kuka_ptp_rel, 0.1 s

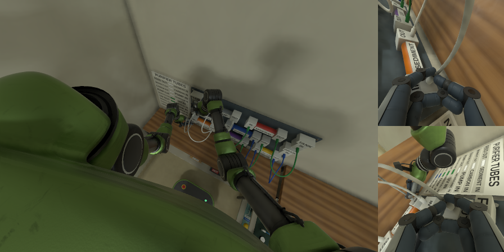R joints -39 35 70 13 -102 -12, 565 261 1115, 31 67 -68, 51 48 71, 0, tips 0 1 138, 12 14 146, -12 -22 98. L joints 22 19 55 11 -80 -79, 564 287 879, 36 -67 -64, -46 47 -75, 0, tips 0 -5 138, 12 -18 146, -12 20 98. Torso joints 806. Base. Camera 81 35 1795, 44 24 -87, 48 -87 0

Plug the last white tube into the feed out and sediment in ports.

R: PTP_REL {A1 0.03, A2 0.09, A3 -0.20, A4 0.01, A5 0.08, A6 -0.04}
R: SET_thumb({thumb_x 0.0, thumb_y 4.8, thumb_z -3.4})
L: PTP_REL {A1 -0.01, A2 0.13, A3 -0.24, A4 0.00, A5 0.09, A6 0.00}
L: SET_thumb({thumb_x 0.0, thumb_y -2.6, thumb_z -1.9})
